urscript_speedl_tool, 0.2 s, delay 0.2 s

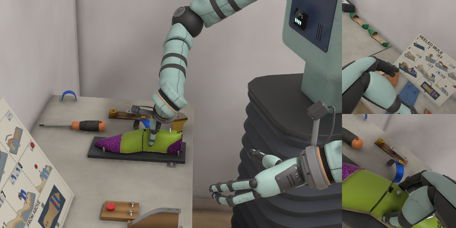R -20 721 1198, -20 98 0, 7 1 100, 39, tips 13 13 104, 19 64 105, 3 64 105. L 126 457 661, -58 36 73, 67 -31 68, 81, tips 13 10 103, 18 -89 104, 3 -89 105. Base. Camera 769, 2 47 88, 100 -5 0

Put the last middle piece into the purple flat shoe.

speedl(in_tool([0.000, 0.000, 0.000, 0.00, 0.00, 0.00]), a=5) # right
rq_move(127) # right
set_thumb([-0.005, -0.070, 0.010]) # right
set_index([0.000, 0.045, 0.005]) # right
set_middle([0.000, 0.030, 0.005]) # right
speedl(in_tool([0.000, 0.000, 0.000, 0.00, 0.00, 0.00]), a=5) # left
rq_move(0) # left
set_thumb([0.000, 0.000, 0.000]) # left
set_index([0.000, 0.000, 0.000]) # left
set_middle([0.000, 0.000, 0.000]) # left
set_base([0.000, 0.000, 0.00])
